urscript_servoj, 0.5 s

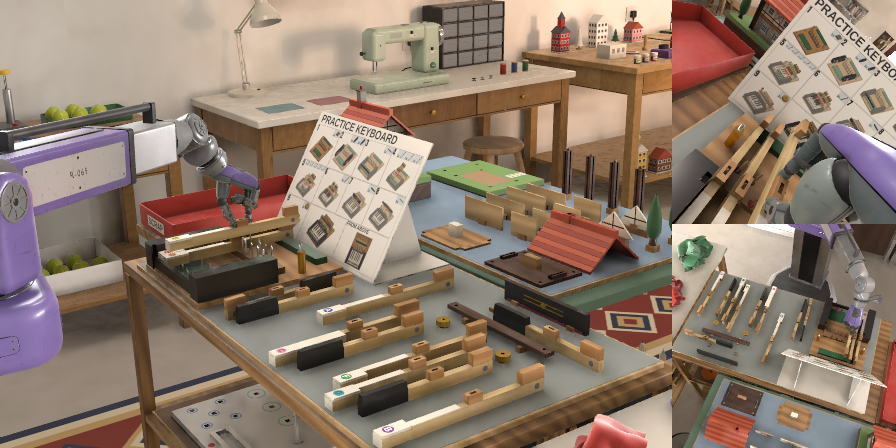R joints -43 85 135 -25 -56 45, 607 450 116, 0 1 -100, 99 12 0, 3, tips 15 32 122, 15 68 123, 7 33 70, -8 29 64, -17 31 56. Torso joints 687. Base. Camera -21 -1326 714, 41 86 -31, 90 -44 -4
servoj([-0.7507, 1.4897, 0.135, -0.4310, -0.9835, 0.7795])
rq_move(246)
set_thumb([0.015, 0.032, 0.122])
set_index([0.015, 0.068, 0.123])
set_middle([0.007, 0.033, 0.070])
set_ring([-0.008, 0.029, 0.064])
set_little([-0.017, 0.031, 0.056])
set_torso([0.687])
set_base([0.000, 0.000, 0.0000])

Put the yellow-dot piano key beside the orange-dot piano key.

servoj([-0.7536, 1.4827, 0.137, -0.4411, -0.9836, 0.7841])
rq_move(255)
set_thumb([0.016, 0.045, 0.118])
set_index([0.017, 0.056, 0.121])
set_middle([0.007, 0.033, 0.069])
set_ring([-0.009, 0.029, 0.062])
set_little([-0.016, 0.031, 0.057])
set_base([0.000, 0.000, -0.0001])
